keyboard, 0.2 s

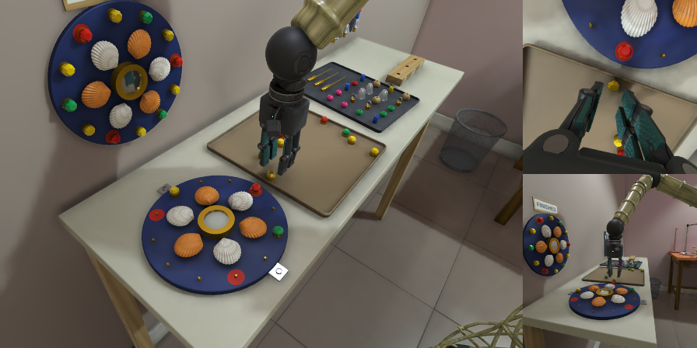R 64 474 553, 0 100 0, -82 0 57, 32. Base. Camera 523, 4 69 73, 100 -6 0

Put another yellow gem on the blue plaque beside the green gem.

> f13 x8
